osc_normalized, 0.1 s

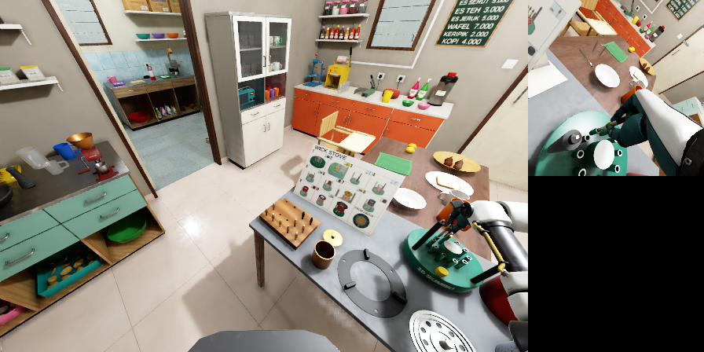R 454 -699 169, 3 -3 -100, 87 -50 4, 1, tips 16 34 124, 16 55 126, 6 45 63, -10 43 56, -22 42 51. Base. Head -1 39. Camera 81 -8 727, 77 -1 -64, -2 -100 0

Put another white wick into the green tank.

[-0.001, 0.001, -0.015, 0.000, 0.000, 0.000, 1.00, 0.000, 0.000, 0.000, 0.000, 0.000, 0.000, 0.000, 0.000, 0.000, 0.000, 0.000, 0.000, 0.000, 0.000, 0.000, 0.000, 0.000, 0.000, 0.000, 0.000]
